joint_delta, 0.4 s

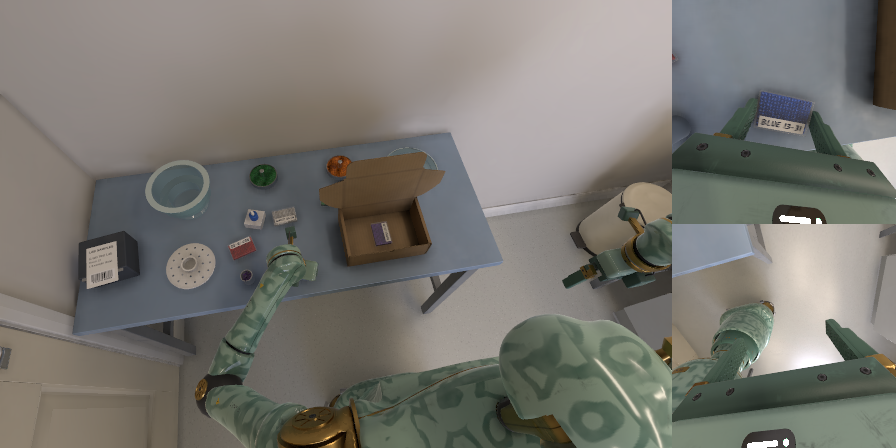R joints 32 131 -26 142 -84 74 -172, 281 -383 223, 0 0 -100, 0 -100 0, 110. L joints 34 41 -32 115 80 -112 57, 486 242 17, 27 -11 -96, -35 -94 0, 72. Torso joints 265. Base. Camera 148 210 945, 44 -9 -89, -18 -98 1

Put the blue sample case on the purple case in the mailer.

L644462421513614355719494 B500500500
